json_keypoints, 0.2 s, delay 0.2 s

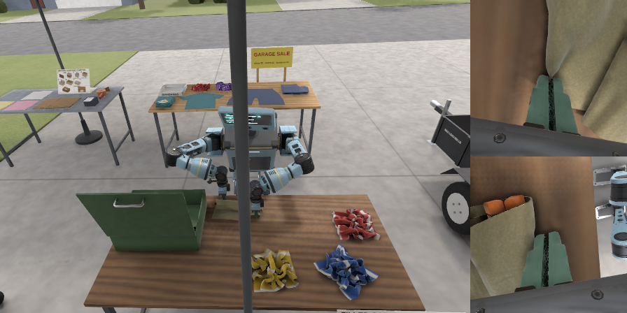R 369 -177 17, 0 0 -100, -100 -1 0, 3. L 513 27 20, 0 1 -100, -100 1 0, 3. Base. Camera 1729 17 1265, -83 -6 -56, -5 100 -5
{"right": {"points": [369.8, -177.4, 137.0, 380.8, -176.8, 17.0, 357.8, -177.0, 17.1]}, "left": {"points": [513.0, 26.6, 140.2, 501.7, 27.5, 20.2, 524.6, 27.4, 20.2]}, "base": [0.0, 0.0, 0.000]}

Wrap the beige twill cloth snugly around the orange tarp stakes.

{"right": {"points": [412.6, -176.5, 137.1, 425.5, -175.8, 17.1, 399.0, -176.1, 17.2]}, "left": {"points": [552.8, 26.8, 139.4, 541.8, 27.8, 19.3, 565.3, 27.7, 19.4]}}
